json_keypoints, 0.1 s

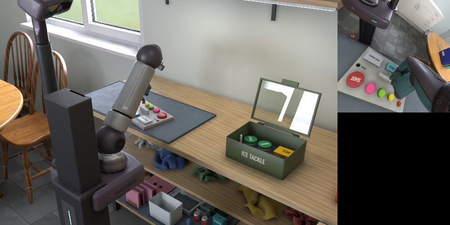R 471 233 94, 16 -5 -99, -95 26 -17, 0, tips 21 44 80, 18 47 124, 6 44 74, -10 40 66, -22 38 60. Base. Camera -730 -1012 879, 67 60 -44, 66 -75 -2
{"arm": {"points": [451.3, 239.1, 212.3, 480.3, 230.4, 95.7, 461.3, 235.7, 92.3], "thumb": [21.0, 43.7, 80.4], "index": [17.7, 46.9, 124.3], "middle": [5.9, 43.5, 74.3], "ring": [-9.9, 40.1, 66.4], "little": [-21.9, 38.4, 60.0]}, "base": [0.0, 0.0, 0.000]}

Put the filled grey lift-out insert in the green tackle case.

{"arm": {"points": [450.4, 242.5, 196.6, 480.1, 236.1, 80.1, 460.9, 240.4, 76.6], "thumb": [21.6, 44.3, 80.5], "index": [17.3, 48.2, 124.3], "middle": [5.9, 43.7, 75.0], "ring": [-9.9, 40.1, 66.3], "little": [-21.7, 38.4, 60.2]}, "base": [-0.1, 0.1, 0.000]}
